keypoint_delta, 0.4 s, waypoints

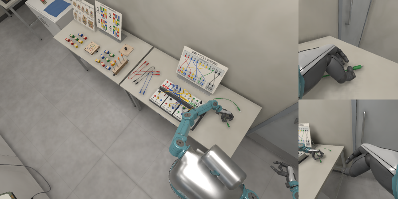R 667 1324 50, -51 71 49, 69 1 72, 8, tips 15 30 124, 16 64 126, 6 43 74. L 495 1546 417, 16 67 -72, -97 0 -22, 9, tips 18 -30 106, 18 -64 107, 6 -44 74. Base. Camera 2387, -12 91 39, 99 13 0

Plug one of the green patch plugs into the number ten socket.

R500500500496500497503500503t500499500i500500499m500500500 L504519468497500500506500502t500500500i500500500m500500500 B500500500
